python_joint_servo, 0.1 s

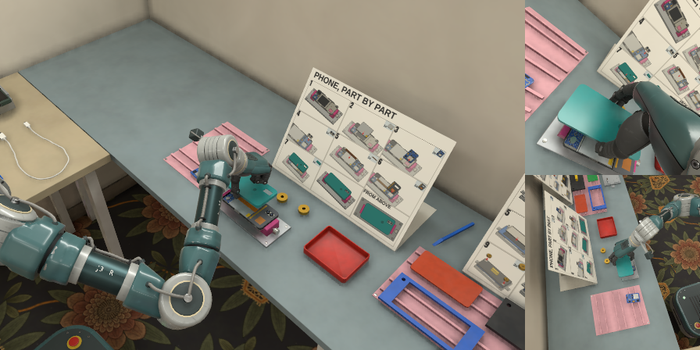R joints 43 54 -33 105 46 -81 36, 585 -276 897, 0 2 -100, 100 -8 0, 69, tips 15 6 125, 23 89 125, 6 89 125, -10 43 56, -22 42 51. Torso joints 630. Base. Camera -52 -857 1798, 54 46 -71, 65 -76 0
arm.servo_j([0.748, 0.934, -0.568, 1.827, 0.802, -1.408, 0.629])
arm.gripper.move(0.069)
arm.move_thumb(0.015, 0.006, 0.125)
arm.move_index(0.023, 0.089, 0.125)
arm.move_middle(0.006, 0.089, 0.125)
arm.move_ring(-0.010, 0.043, 0.056)
arm.move_little(-0.022, 0.042, 0.051)
torso.move(0.630)
base.move(0.000, 0.000, 0.000)

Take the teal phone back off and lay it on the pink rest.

arm.servo_j([0.841, 0.800, -0.623, 1.729, 0.739, -1.442, 0.633])
arm.gripper.move(0.053)
arm.move_thumb(0.015, 0.022, 0.124)
arm.move_index(0.023, 0.082, 0.126)
arm.move_middle(0.006, 0.081, 0.124)
arm.move_ring(-0.010, 0.042, 0.056)
arm.move_little(-0.021, 0.042, 0.051)
